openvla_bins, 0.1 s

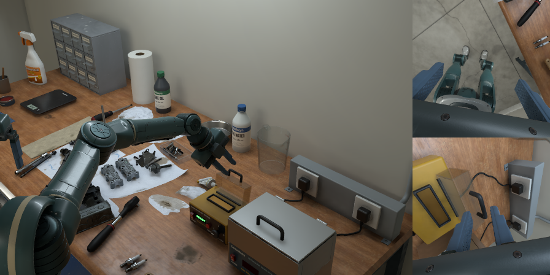R 66 87 1456, 57 59 57, 59 -78 22, 28. L -508 60 1157, 3 86 51, 100 -1 -5, 110. Camera 1016, -3 -86 -51

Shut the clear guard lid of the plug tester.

128 128 128 128 129 128 66 128 128 128 128 128 128 255
